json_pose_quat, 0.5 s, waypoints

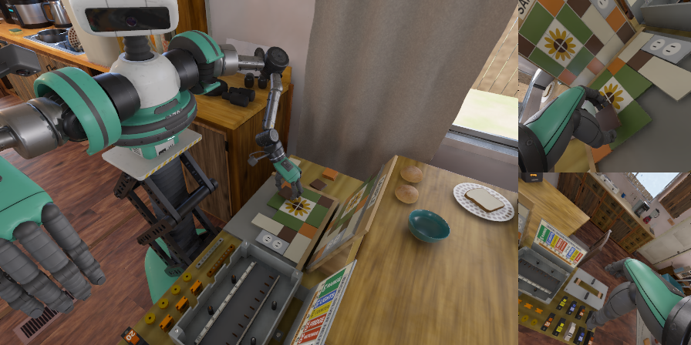R 408 -435 1291, 0 -1 -100, 100 0 0, 96, tips 15 -12 123, 21 106 124, 4 106 125, -13 107 122, -28 104 102. L 407 195 852, 1 7 -100, -99 13 0, 47, tips 15 -16 124, 24 -77 125, 6 -78 125, -10 -42 57, -22 -41 52. Base. Camera 680 -458 1556, -39 64 -66, 85 53 2
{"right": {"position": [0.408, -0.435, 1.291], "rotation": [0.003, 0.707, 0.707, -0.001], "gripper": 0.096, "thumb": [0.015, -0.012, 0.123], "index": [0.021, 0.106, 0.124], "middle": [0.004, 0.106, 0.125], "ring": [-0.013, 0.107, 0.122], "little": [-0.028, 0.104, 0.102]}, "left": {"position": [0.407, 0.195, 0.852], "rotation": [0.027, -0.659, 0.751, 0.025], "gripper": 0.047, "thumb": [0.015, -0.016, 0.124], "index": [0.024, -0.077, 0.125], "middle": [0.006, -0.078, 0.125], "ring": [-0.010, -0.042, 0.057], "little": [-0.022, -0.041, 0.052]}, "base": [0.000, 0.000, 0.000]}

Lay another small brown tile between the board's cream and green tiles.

{"left": {"position": [0.365, 0.106, 0.846], "rotation": [0.039, -0.702, 0.710, 0.040], "gripper": 0.032, "thumb": [0.016, -0.028, 0.122], "index": [0.023, -0.071, 0.125], "middle": [0.006, -0.071, 0.124], "ring": [-0.010, -0.042, 0.056], "little": [-0.021, -0.042, 0.051]}}
